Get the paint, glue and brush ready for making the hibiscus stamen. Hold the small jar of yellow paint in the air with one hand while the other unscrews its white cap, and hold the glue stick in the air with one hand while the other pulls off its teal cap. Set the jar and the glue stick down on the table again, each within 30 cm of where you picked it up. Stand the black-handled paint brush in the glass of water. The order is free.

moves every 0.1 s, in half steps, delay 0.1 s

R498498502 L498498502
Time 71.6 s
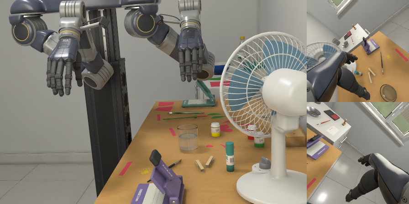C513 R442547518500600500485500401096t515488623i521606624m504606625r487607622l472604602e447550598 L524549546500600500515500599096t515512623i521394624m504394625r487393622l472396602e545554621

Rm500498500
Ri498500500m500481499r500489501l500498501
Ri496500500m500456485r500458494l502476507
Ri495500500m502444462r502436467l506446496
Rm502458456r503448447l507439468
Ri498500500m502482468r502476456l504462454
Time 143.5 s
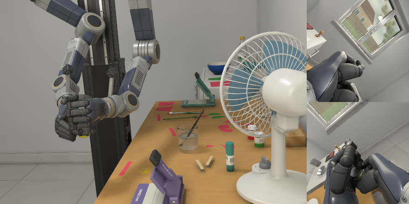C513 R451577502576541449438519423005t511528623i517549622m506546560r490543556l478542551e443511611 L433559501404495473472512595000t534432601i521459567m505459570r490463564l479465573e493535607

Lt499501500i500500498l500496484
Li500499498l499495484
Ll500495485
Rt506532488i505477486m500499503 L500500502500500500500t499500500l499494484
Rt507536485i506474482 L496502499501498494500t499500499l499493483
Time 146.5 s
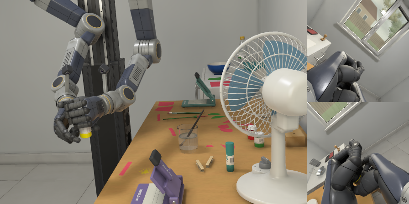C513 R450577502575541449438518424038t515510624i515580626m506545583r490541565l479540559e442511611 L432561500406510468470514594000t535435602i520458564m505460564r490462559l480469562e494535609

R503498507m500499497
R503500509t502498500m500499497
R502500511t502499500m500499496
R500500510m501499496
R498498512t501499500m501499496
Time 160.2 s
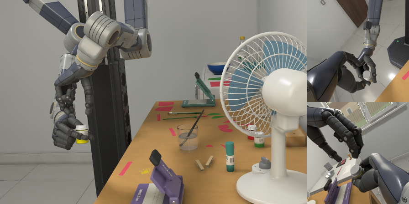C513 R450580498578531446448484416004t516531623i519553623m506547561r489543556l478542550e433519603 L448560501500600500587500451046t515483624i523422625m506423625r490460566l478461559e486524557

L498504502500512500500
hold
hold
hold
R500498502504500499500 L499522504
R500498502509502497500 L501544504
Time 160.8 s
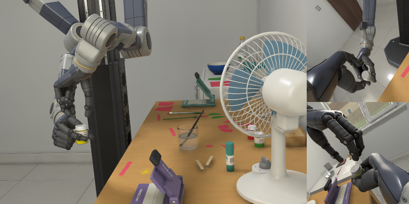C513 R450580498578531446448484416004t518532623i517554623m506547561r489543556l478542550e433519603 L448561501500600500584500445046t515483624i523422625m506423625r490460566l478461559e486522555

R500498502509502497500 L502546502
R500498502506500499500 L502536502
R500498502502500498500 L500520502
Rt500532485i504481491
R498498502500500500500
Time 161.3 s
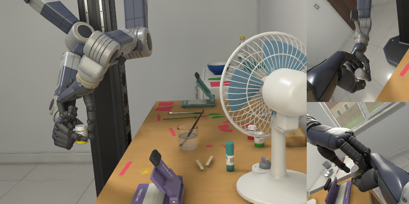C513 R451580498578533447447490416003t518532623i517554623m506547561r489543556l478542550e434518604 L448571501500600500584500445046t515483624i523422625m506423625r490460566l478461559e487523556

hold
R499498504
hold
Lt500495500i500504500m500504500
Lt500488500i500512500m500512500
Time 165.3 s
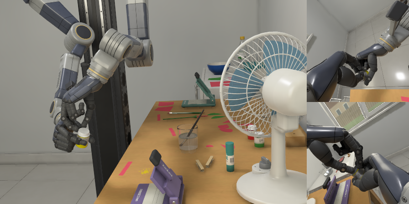C513 R450582498578533447447490416007t515531624i516561625m506546561r489543556l478542550e433519603 L448571502500600500598500521008t520461623i523439625m506438625r490459561l478460555e487533578

Rr500500501l500500501 Lr500500502
Lm500502500
Rm500499502l501500501 Lt497500500l500500501
Rr500499500 Lr500500501
Rt500503499i501498499m500499503r500499501l501500501 Ll500500501
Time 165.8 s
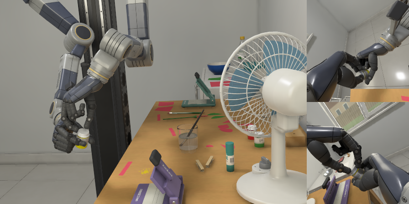C513 R450582498578533447447490416007t515531624i516560625m506545562r490543557l478542551e433519603 L448571501500600500598500522013t516466624i524438625m506437626r490459563l479461557e488533577

Rm500499504r500499502l501499502 Lt500504500i500499500m500499499r500500502l500500502
R495498503i500498499 Lr500500502
Rm500500503
Lt500501501
R498500502
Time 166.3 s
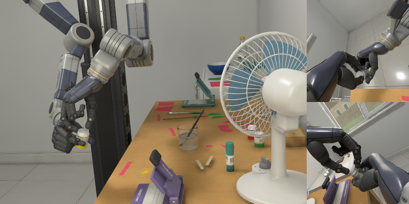C513 R450582499578533447447490416008t515530624i516561625m506544565r490542559l479541553e433519603 L448571501500600500598500522018t515470624i524437625m506436625r490459565l478461559e488533577

hold
Lm500501500
hold
L500484502
L500470502
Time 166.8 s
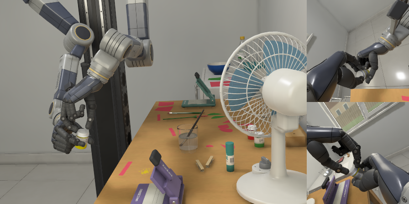C513 R449583498578533447447490416008t515530624i515561625m506544565r490542559l479541553e433519603 L448571501500600500598500522018t515470625i524437625m506436625r490459566l478461559e488533577

L498476502
hold
hold
L500482502t500503499i500497500m500497500
L500466502t500511499i500489500m500489500
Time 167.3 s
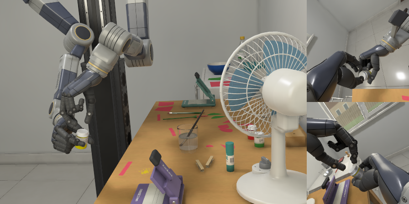C513 R449583498578533447447490416008t515530624i515561625m506544565r490542559l479541553e433519603 L448567501500600500598500522018t515470625i524437625m506437625r490459566l478461559e487533576

L500462502t500511500
L498470502
L498482502
hold
hold
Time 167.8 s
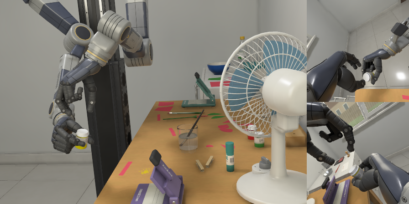C513 R449583498578533447447490416008t515530624i515561625m506544565r490542559l479541553e433519603 L448560501500600500598500522040t515481625i524426625m506426625r490459566l478461559e487532574

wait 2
Lt500503500i500495501m500498500r500501501
Lt500512501i499485502m499490501r500503512l501502506
Lt500523501i498475501m499479502r498492538l501500526
Lt500527498i497476498m498473500r497460554l497477546
Lt501519497i498484497m498478499r496435542l492442539
Lr498449519l492437517
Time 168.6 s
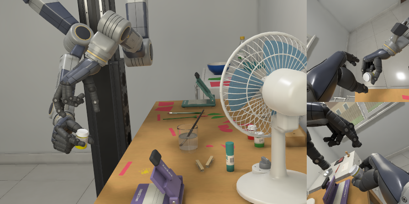C513 R449583498578533447447490416008t515530624i515561625m506544565r490542559l479541553e433519603 L448560501500600500598500522084t515503626i522401626m505406627r489453604l479460587e487532574

Lt500504499r501473501l497461498
Lr501487498l500483493
Lr501491498
Rt501505499i500496499r500499501l500500501 Lt500491502i500504501m500504500r500501499l500499500
Rt501506498i501495498r500500499l500501500 L497494506507498505500t500488502i500512501m500512500r500510499l500507504
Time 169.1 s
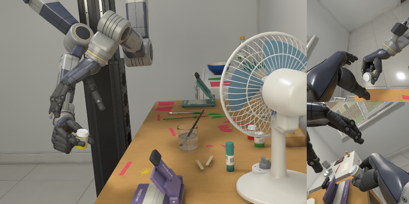C513 R449583498578533447447490416008t515530624i515561625m506544565r490542559l479541553e433519603 L448560501500600500598500522096t515513623i521396625m504394625r487395622l472397603e487532574

Rt501508498i501493498m500500499l500501499 L495492507514494513500t500487501m500512500r500511500
Rr500501498 L494490509521492518500t500491500i500507499m500512500r500511500l500508504
Rl500500499 L494488511527492523500t500498500i500500499m500505500r500505500l500504502
Ri501495499m500500499r500501499l500500499 L494486509528492525500t500497500i500503500m500504500r500504500l500504502
Rr500500499 L494488511527490523500t500496500i500502500m500501500
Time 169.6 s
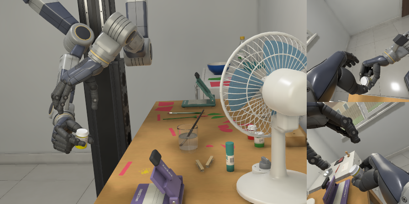C513 R449583498578533447447490416007t516531624i516560625m506544564r490543558l478541552e433519603 L446558503487598515596508527074t515497625i521408626m504409625r488409622l472406607e487531572

L494488513527490523500t500499500m500501500
L492488513529490523500t500499500m500502500
R497496506498492498500 L492490513529492523500t500494500i500503500m500503500
R497492506497484493500 L492490513529492523500t500499500i500501500m500501500
R495490505498480489500 L492490513527490523500t500495500i500503500m500501500
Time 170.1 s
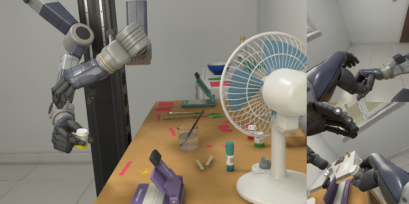C513 R450582499580532449449490415007t516531624i516560625m506545563r490543557l478541552e432520603 L444554507465586537590520539068t515494625i521411626m504412625r488410622l472408608e487530570

R496490510496474489500 L492490513527490523500t500504500i500499500m500498500
R496490511496472489500 L494492513529492523500
R498488510496470487500 L494492513529492523500m500499500
R498488510496470487500 L492490513526490525500
R498490510496470487500 L491492515526490525500
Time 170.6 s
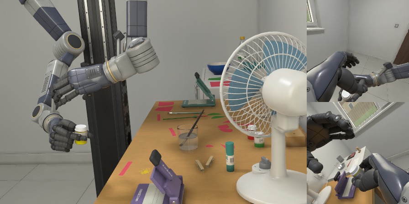C513 R450579501592522469470491405007t516531624i516560625m506545563r490543557l478541552e422526601 L442551510444563554581526553069t515495625i521411626m504411625r488410622l472408608e486531570

R498490510496472489500 L491492515529492523500
R498488510498472489500 L491492515529492523500
R498488510498472489500 L491492517527490523500
R498488510496474489500 L493492517527490523500
R499490508496476489500 L491492515529492523500
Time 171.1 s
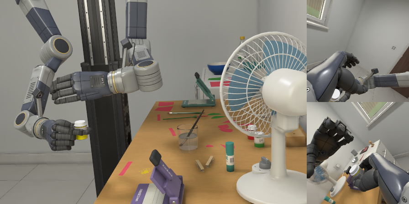C513 R450577504599511494495490401007t516531624i516560625m506545563r490543557l478541552e413527590 L439548514428533561569527567070t515496625i521411626m504411625r488410622l472408608e485532574

R499492506497480491500 L491494515527492523500
R499492506497484493500 L491498515523492520500
R499494506499488496500 L491506515520494515500
L492520513514496511500
R500496502 L490530511507496505500
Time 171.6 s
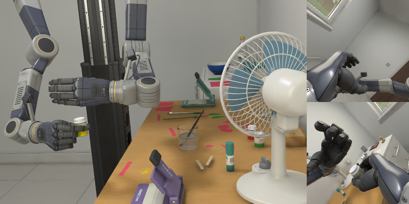C513 R450575506599504511512487402007t516531624i516560625m506545563r490543557l478541552e405525579 L437546517420505560559523577070t515496625i521411626m504411625r488410622l472408608e485534580

L493522507502498502500
hold
hold
hold
hold
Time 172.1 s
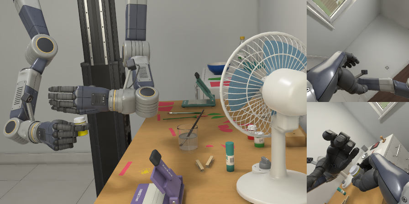C513 R450574506599504512512487402007t516531624i516560625m506545563r490543557l478541552e405525579 L435551518419500559557521579070t515496625i521411626m504411625r488410622l472408608e485534580

hold
R501498504
hold
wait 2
R500496502498510500500 L496500497500486502500
R502498502498520500500 L493502491501474504500
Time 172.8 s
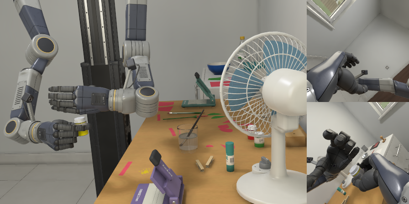C513 R450574506599504511511487401007t516531624i516560625m506545563r490543557l478541552e405525579 L435551518418500558556522580070t515496625i521411626m504411625r488410622l472408608e485534580

R501498504500524502500 L493502491501468504500
R499498504500526502500 L493502491501468504500
R500498502500526500500 L496502489501468504500
R498500500500526500500t501508498i500493498 L496504487501466504500
R498498500500526500500t501507499i500494499 L496504487503466505500
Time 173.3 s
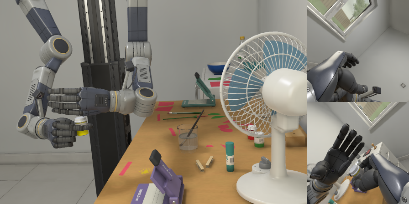C513 R450574505599505485486487402007t516531624i516560625m506545563r490543557l478541552e415527594 L433551513404496528527522594070t515496625i521411626m504411625r488410622l472408608e487536594

R500498502500526500500 L496504489503468505500
R501500504500526500500t501507498 L496502489501468504500
R502500502500524500500i501494498 L498502489501468504500
R500498502500524500500 L500502488501468504500
R500498502500524500500 L500504488501468504500
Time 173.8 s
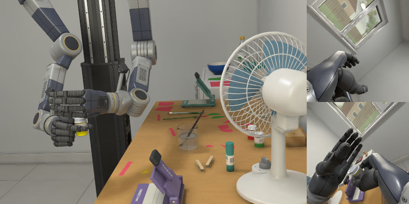C513 R450574504593505465466487407007t516531624i516560625m506545563r490543557l478541552e421526601 L432552508400492501500521598070t515496625i521411626m504411625r488410622l472408608e491536603

R500500502500526500500 L500504488501468504500
R500498500500524500500 L500504490502470502500
R500498502500514500500 L501502494502480502500
hold
hold
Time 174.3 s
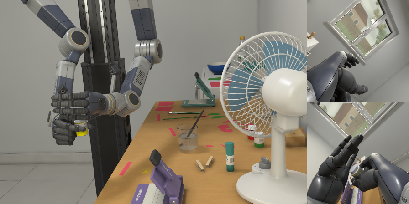C513 R449574504585505448449487415007t517531624i516560625m506545563r490543557l478541552e428523604 L433553504403489478476519595070t515496625i521411626m504411625r488410622l472408608e495535608

hold
hold
L500506500
L500516498
L498518498
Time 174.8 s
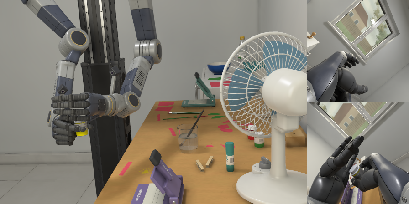C513 R450574504585505448449487415007t517531624i516560625m506545563r490543557l478541552e428523604 L433555504403489478476519595070t515496625i521411626m504411625r488410622l472408608e494535606

Rt500506499 L496516499
hold
L498502502
hold
hold
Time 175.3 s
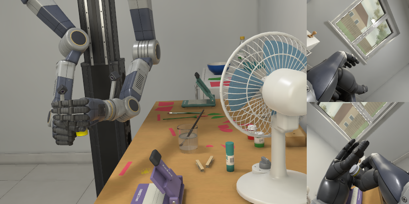C513 R449575504585505448449487415007t516531624i516560625m506545563r490543557l478541552e428523604 L432557504403489478476519595070t515496625i521411626m504411625r488410622l472408608e493535605

Li500499500
Lt516492501i501490498m500496500r500499500
Lt543469495i502477494m500484500r499490499l499498499
Lt555444478i504458482m500462495r498474496l496489495
Lt539426460i504462480m500445480r496455483l491478486
Lt499426453i503473481m500455478r496461482l490474480
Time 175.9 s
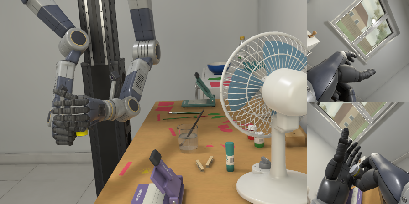C513 R449575504585505448449487415007t516531624i516560625m506545563r490543557l478541552e428523604 L433557504403489478476519595062t566458614i524378615m504383624r486392620l470401605e493536605

Lt487453468i502487487r497478486l493482485
Lt482477485i501497497m501496496r499490491
Lt494497500i500516511m501509507r500497496l498496495
Lt499510511i497567517m500550522r501522513l500506505
Lt495522520i494594485m500596500r505578514l506545517
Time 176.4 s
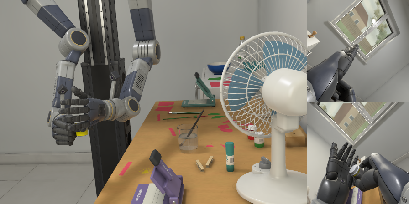C513 R449575504585505448449487415007t516531624i516560625m506545563r490543557l478541552e428523604 L432557504403489478476519595020t559398576i526370609m505356610r483359601l461379587e493535605

R500498502 Lt482530522i495576453m501596458r507601475l515579497
Lt477525517i497534451m502559442r506574442l515574463
Lt482514507m501516460r503528445l518536450
Rt500508498 Lt491504500
Lt498504500i500499495m500500493l498497481
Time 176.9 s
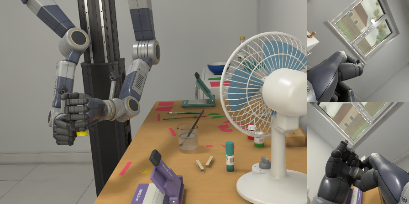C513 R450575504585506448449487415008t513529624i516558624m507545562r490543557l478541552e428523604 L432557503403489478476520595000t536431601i521459568m506460570r490463562l478464568e493536605

Rt505510497i500498499 Lt499504501m500499495r500500498l498496482
Rt506512497i500497499r500501499 Ll498495481
Rt507513497i500496499 Ll497495481
Rl500500499 Ll497495481
Rt508513497 Ll497495480
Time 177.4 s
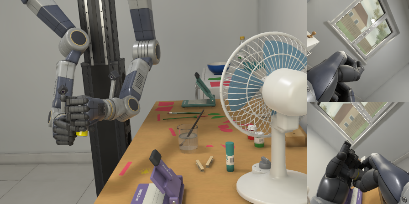C513 R450575504585506448449487415008t512528624i516557624m507545562r490543556l478541552e428523604 L432557503403490478476520595000t535434602i521458564m506459564r490462559l478465566e493536605

hold
hold
Ll502499504
Rt508514497m500500501 Ll502496510
Ll501496510
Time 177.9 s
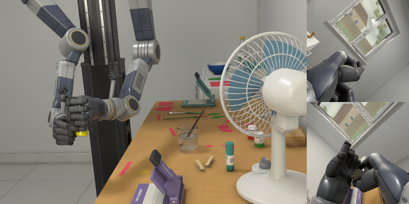C513 R449575504585505448449486415008t513529624i516557624m507545562r490543556l478541551e428523604 L432557503403490478476520595000t535435602i521458564m506459564r490462559l479465569e493536605

Ll499495510
R500498502500500500500 Ll500498507
Rt502511497i501494498 Ll502501504
R500498502t500510497i501493498 L499500504500500500500l503503502
Ll503502502
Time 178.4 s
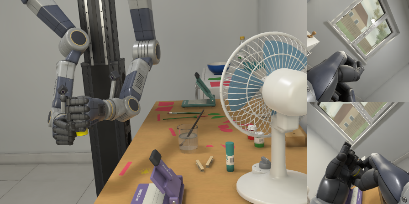C513 R449575504585505448449487415006t518531624i516559625m507545563r490543556l478541551e428523604 L432557503403489478476520595000t535435602i521458564m506459564r491462558l480462582e493536605

Ll502501503
Ll502500504
Ll501500504
Ll501499504
Rt500515495i502489496l501500501 Ll500499505
Rt502529488i505476489m500499502r500499501 Ll500498505
Rt504542476i508463477
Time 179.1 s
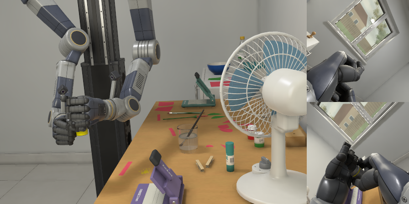C513 R449575504585505448449487415005t518532624i516558624m507545562r490543556l478541551e428523604 L433557504403490478476520595000t535435602i521458564m506459564r490462558l481463591e493536605

Rt504543475i508463477m500500501
Rr500500499
Rt502541476
Rm500499502l500500499
L497502504500500500500
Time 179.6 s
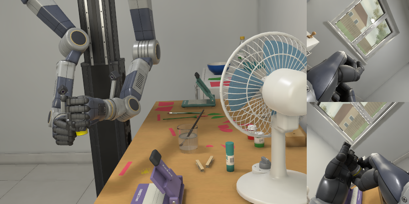C513 R449575504585505448449487415003t520534623i517556623m507546561r490543556l478541552e428523604 L433557504403490478476520595000t535435602i521458564m506459564r490462558l481462593e493535605

L493502507495500495500
L486502510488502490500
L484504513484502485500
L484504513484502485500
Rt500541476r500501500 L488502510489502492500
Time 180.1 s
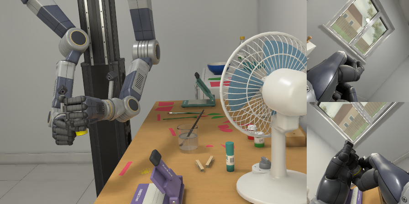C513 R449575504585505448449487415003t521534623i517556623m507546561r490543556l478541551e428523604 L431558505402497480480531593000t535435602i521458564m506459564r490462558l481462593e493536605

hold
hold
Ll502505484
Rt499541477 Ll496498459
Ll492496460
L497500504l492493474
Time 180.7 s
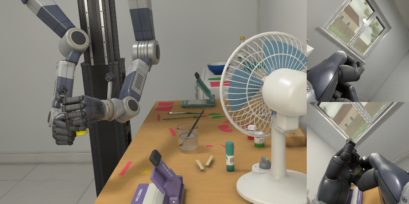C513 R449574504585505448449487415003t521534623i517556623m507546561r490543556l478541551e428523604 L430558506402499480481535592000t535435602i521458564m506459564r491462556l481466577e493536604

Ll494492483
Ll495492482
hold
Rt499541476 Ll496493483
Ll496492484
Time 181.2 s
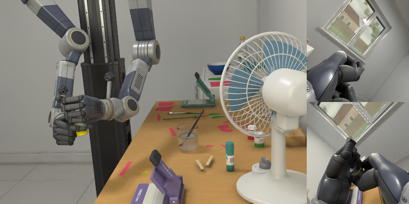C513 R450575504585505448449487415003t520533623i517556623m507546561r490543556l478541551e428522603 L429558506402499480481535592000t535435602i521458564m506459564r490462558l478470563e493536605

Ll497492484
hold
Ll498491485
hold
Ll498489485
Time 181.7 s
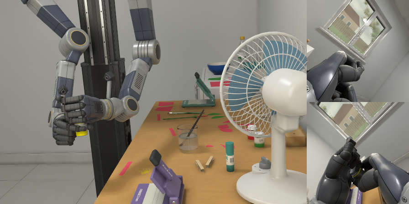C513 R450575504585506448449487415004t517532623i517555623m506546561r490543556l478541551e428522603 L429558506402499480481535592000t535435602i521458564m506459564r490462558l478470562e493536605

hold
Ll498491486
Rt500534484i505473485m500499502
Rt500512496i502490496m500500501 Ll498491486
Rt500499500i500501500 Ll499490486
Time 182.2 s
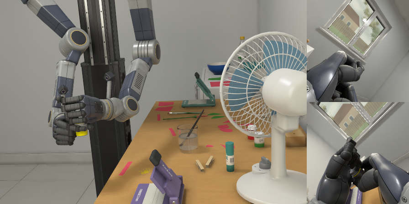C513 R450575504585506448449487415004t517532623i517555623m507546560r490543556l478541551e428522604 L429558506402500480481535592000t535435602i521458564m506459564r490462558l479470562e493536605

Rt500498500i499502500
Rt500498500i499502500m500500501
R500500502t500498500i500503500 Ll498491487
R500500502t500489500i500515501m500499505r500498503l501499503
Rt499482500i500521501m500496509r500499503l500499503
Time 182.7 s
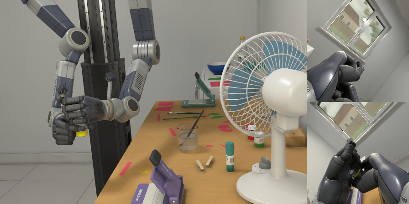C513 R449574504585505448449487415011t517527624i516559624m507547560r490543556l478541551e428523604 L430559506402499480481535592000t535435602i521458564m506459564r490462558l481469561e493536605

Rt499486500i499517501m500498513r500498506l501498506
Rt499494501m500497512r500499503l500499503
Rm499501513
Ri500501500r500500502l500500502 Ll498491487
Rm499503509
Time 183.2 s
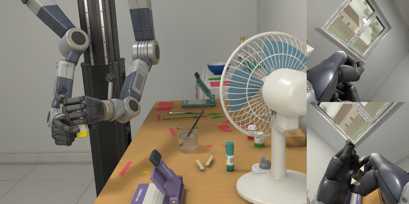C513 R449575504585505448449487415033t515512624i515579625m507542572r490541561l478539556e428523604 L430559506402499480481535592000t535435602i521458564m506459564r490462558l480469561e493536604

R506500501m500503508
R504500503r500500502l501500502 Ll499491487
R504500503
R504502503r500500502
R503504505m499502503
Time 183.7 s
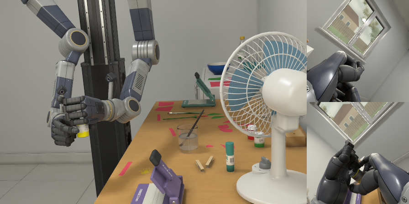C513 R448575504585505448449487415034t515513625i515580625m506543578r490541564l479539559e428523604 L430559506402499481482536592000t535435602i521458564m506459564r490462558l479469562e492536604

R501504506r500499501
R499502508m500502502
R497502508m500500501
R492502509m500499500
R486502510m500498499 Ll499492487
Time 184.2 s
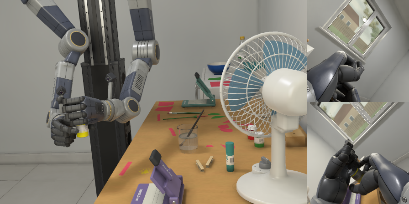C513 R448575506585505448449486415035t515513625i515580625m506545579r490540566l479539559e427523605 L430559506402499481481535592000t535435602i521458564m506459564r490462558l480469562e493536604

R473502516500498500500m500499497
R460502522502494500500m500499496 L498498502500502500500l499492487
R463500514504484503500 L499498508500514498500
R476500500505474505500m500500498 L500498514502528498500
R483500491507468507500 L500500514503534496500l498492487
